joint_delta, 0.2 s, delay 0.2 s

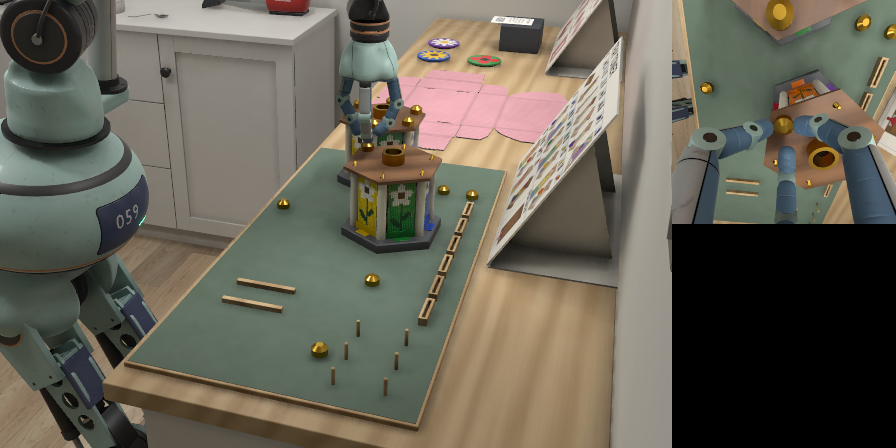R joints -19 22 108 -3 43 43, 433 152 165, 0 0 -100, 93 -36 0, 24, tips 0 -20 146, 19 7 146, -15 13 146. Torso joints 286. Base. Camera 767 -1017 634, -28 84 -46, 95 32 0

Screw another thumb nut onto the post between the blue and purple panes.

R482500438501562183506t500497500i502504500m495499501 B500500500
